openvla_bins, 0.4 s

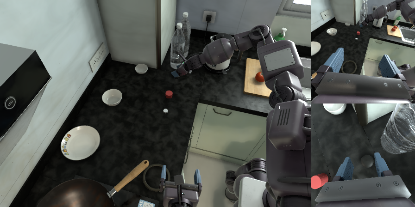R 135 -206 1401, -54 18 82, 54 -68 50, 57. L 78 224 702, 9 -58 81, 99 12 -2, 94. Camera 1050, -2 -61 -80

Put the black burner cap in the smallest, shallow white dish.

127 132 148 128 128 128 155 128 128 128 128 128 128 255
